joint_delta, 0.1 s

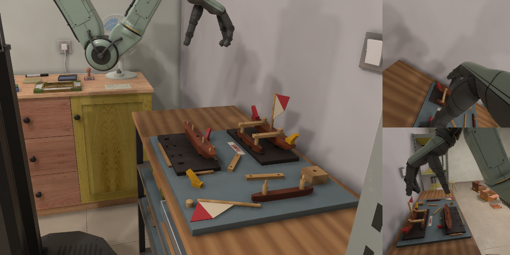R joints 6 20 129 4 -111 -3, 587 -22 1170, 0 0 -100, 100 0 0, 106, tips 19 -13 148, 25 125 149, 5 100 146, -16 108 146. Torso joints 784. Camera 337 -1093 1293, 17 92 -36, 98 -17 3

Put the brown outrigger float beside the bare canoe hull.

R500500500500500500475t500500500i495500499m502453449r503440438
